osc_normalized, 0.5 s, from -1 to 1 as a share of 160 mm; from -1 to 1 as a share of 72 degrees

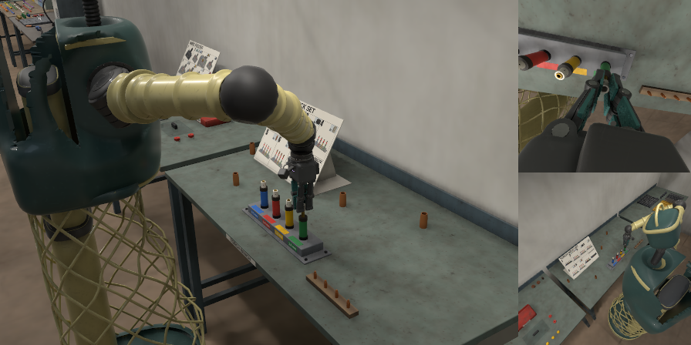R 536 -354 154, 0 0 -100, 5 -100 0, 12. Base. Camera -44 -1700 957, 29 86 -43, 94 -34 -5

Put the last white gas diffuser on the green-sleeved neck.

[-0.002, -0.001, -0.073, 0.000, 0.000, 0.000, 0.87, 0.000, 0.000, 0.000]
